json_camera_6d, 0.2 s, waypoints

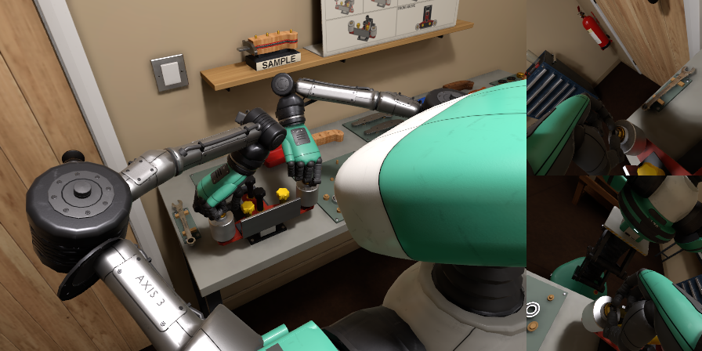R 102 14 774, 4 78 62, 32 58 -75, 3, tips 18 33 107, 18 57 108, 7 45 63, -10 43 56, -22 42 50. L -91 84 700, 6 78 62, 96 -22 19, 2, tips 17 -35 106, 18 -59 108, 7 -44 65, -10 -42 58, -22 -41 52. Base. Camera 627, -5 -79 -62
{"right": {"position": [0.102, 0.014, 0.774], "rotation": [0.948, -0.229, 0.222, 0.316, 0.579, -0.751], "gripper": 0.003, "thumb": [0.018, 0.033, 0.107], "index": [0.018, 0.057, 0.108], "middle": [0.007, 0.045, 0.063], "ring": [-0.010, 0.043, 0.056], "little": [-0.022, 0.042, 0.050]}, "left": {"position": [-0.091, 0.084, 0.700], "rotation": [-0.285, -0.587, 0.758, 0.957, -0.221, 0.189], "gripper": 0.002, "thumb": [0.017, -0.035, 0.106], "index": [0.018, -0.059, 0.108], "middle": [0.007, -0.044, 0.065], "ring": [-0.010, -0.042, 0.058], "little": [-0.022, -0.041, 0.052]}, "base": [0.000, 0.000, 0.000]}

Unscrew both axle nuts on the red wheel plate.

{"right": {"position": [0.102, 0.015, 0.776], "rotation": [0.947, -0.230, 0.224, 0.318, 0.579, -0.751], "gripper": 0.006, "thumb": [0.017, 0.032, 0.107], "index": [0.018, 0.060, 0.108], "middle": [0.006, 0.045, 0.064], "ring": [-0.010, 0.044, 0.055], "little": [-0.022, 0.042, 0.050]}, "left": {"position": [-0.089, 0.085, 0.702], "rotation": [-0.285, -0.584, 0.760, 0.957, -0.223, 0.188], "gripper": 0.005, "thumb": [0.017, -0.032, 0.106], "index": [0.018, -0.060, 0.108], "middle": [0.007, -0.044, 0.065], "ring": [-0.010, -0.041, 0.058], "little": [-0.022, -0.041, 0.052]}, "base": [-0.001, 0.000, 0.000]}
